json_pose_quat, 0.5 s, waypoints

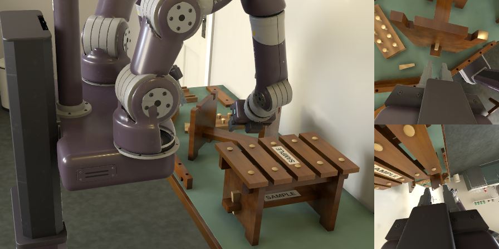R 354 -17 296, 6 73 -68, -99 14 6, 32. L 370 471 160, 37 -34 -87, -69 -73 -1, 23. Base. Camera -199 -1082 842, 33 85 -42, 94 -34 5
{"right": {"position": [0.354, -0.017, 0.296], "rotation": [0.283, -0.591, 0.699, 0.285], "gripper": 0.032}, "left": {"position": [0.370, 0.471, 0.160], "rotation": [0.092, 0.897, -0.359, 0.241], "gripper": 0.023}, "base": [0.000, 0.000, 0.000]}

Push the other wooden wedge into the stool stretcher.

{"right": {"position": [0.356, -0.009, 0.296], "rotation": [0.280, -0.592, 0.700, 0.284]}, "left": {"position": [0.372, 0.477, 0.156], "rotation": [0.096, 0.897, -0.358, 0.242]}, "base": [0.024, 0.116, 0.004]}
